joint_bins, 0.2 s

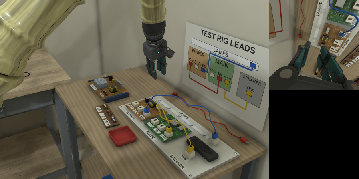R joints 150 34 2 107 -51 -29 -31, 764 -431 189, 33 3 -94, -75 62 -25, 32. Torso joints 670. Base. Camera -208 -727 645, 82 33 -47, 37 -93 -1

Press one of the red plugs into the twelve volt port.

114 148 142 108 142 135 99 73 127 128 128 128
